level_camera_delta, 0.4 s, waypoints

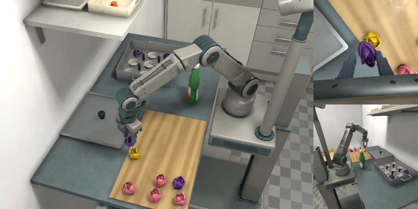R -115 1015 827, -1 100 0, 70 1 -72, 40. Base. Camera 2118, 0 70 71, 100 0 0

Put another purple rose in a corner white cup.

R487500651500500500499
